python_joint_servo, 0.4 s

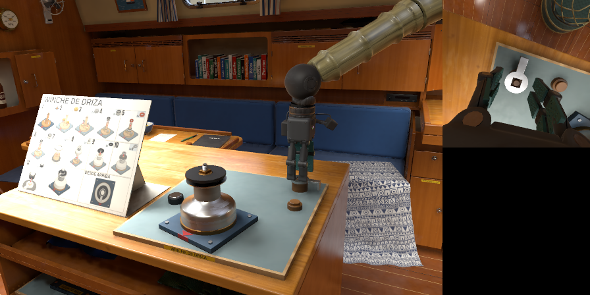R joints 120 52 43 107 -78 -64 -139, 709 -338 69, 0 0 -100, -7 100 0, 60. Torso joints 667. Base. Camera 446 522 435, 48 -82 -32, -87 -49 -5
arm.servo_j([2.103, 0.916, 0.747, 1.874, -1.357, -1.119, -2.432])
arm.gripper.move(0.060)
torso.move(0.667)
base.move(0.000, 0.000, 0.000)

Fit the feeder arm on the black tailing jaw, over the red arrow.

arm.servo_j([2.089, 0.911, 0.738, 1.872, -1.368, -1.099, -2.428])
